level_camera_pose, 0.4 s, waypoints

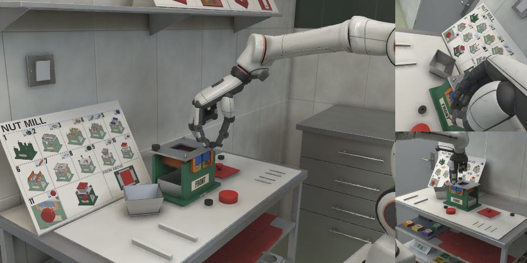R 48 338 1112, 0 100 1, -100 0 -8, 16, tips 21 46 176, 34 84 178, 9 82 178, -14 61 80, -31 59 73. Base. Camera 530, 0 27 96, 100 -2 0
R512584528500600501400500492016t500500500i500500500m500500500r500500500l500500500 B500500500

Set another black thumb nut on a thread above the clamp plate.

R494584520500600500405500468002t500510497i499496498m500495498r500501500l501499500
